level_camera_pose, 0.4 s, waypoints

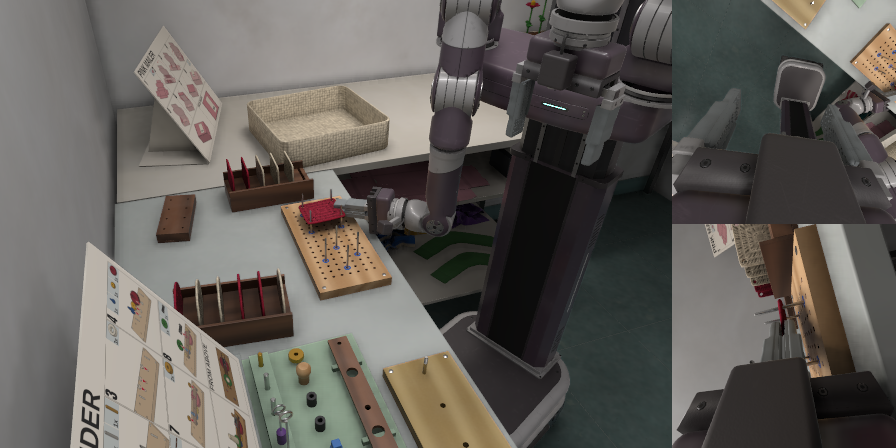R 15 667 1013, -93 11 35, 10 99 -5, 4. L 276 298 612, 0 100 0, -68 0 73, 94. Base. Camera 718, 0 58 82, 100 -1 0
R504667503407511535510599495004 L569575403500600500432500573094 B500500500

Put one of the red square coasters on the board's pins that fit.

R504669503408514535513599494000
